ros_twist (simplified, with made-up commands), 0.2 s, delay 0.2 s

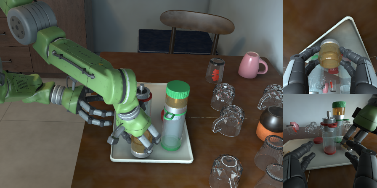R 387 67 89, 97 -20 -17, -20 -98 0, 86, tips 18 -51 147, 18 51 147, -18 51 147, -18 -51 147. L 471 -41 48, 28 27 -92, -70 71 0, 46, tips 19 31 146, 18 -31 146, -18 -31 146, -18 31 146. Base. Camera 375 -696 656, 11 82 -56, 99 -10 4

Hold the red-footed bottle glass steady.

right_twist: {linear: {x: 0.043, y: -0.011, z: -0.020}, angular: {x: 0.00, y: 0.00, z: 0.00}}
right_gripper: {position: 0.086}
right_thumb: {thumb_x: 0.000, thumb_y: 0.000, thumb_z: 0.000}
right_index: {index_x: 0.000, index_y: 0.000, index_z: 0.000}
right_middle: {middle_x: 0.000, middle_y: 0.000, middle_z: 0.000}
right_ring: {ring_x: 0.000, ring_y: 0.000, ring_z: 0.000}
left_twist: {linear: {x: -0.036, y: -0.031, z: 0.117}, angular: {x: 0.00, y: 0.00, z: 0.00}}
left_gripper: {position: 0.032}
left_thumb: {thumb_x: 0.000, thumb_y: 0.000, thumb_z: 0.000}
left_index: {index_x: 0.000, index_y: 0.000, index_z: 0.000}
left_middle: {middle_x: 0.000, middle_y: 0.000, middle_z: 0.000}
left_ring: {ring_x: 0.000, ring_y: 0.000, ring_z: 0.000}
cmd_vel: {linear: {x: 0.000, y: 0.000}, angular: {z: 0.00}}
